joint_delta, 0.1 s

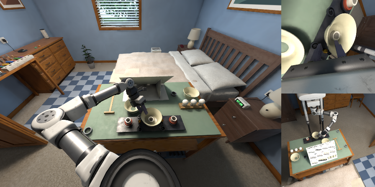R joints -66 90 95 113 59 81 -3, 613 -20 121, -33 -44 -84, -55 -63 55, 41. Torso joints 664. Base. Head 0 45. Camera 251 0 658, 71 0 -71, 0 -100 0

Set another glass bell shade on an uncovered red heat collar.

R500500500500499500500504 B500500500
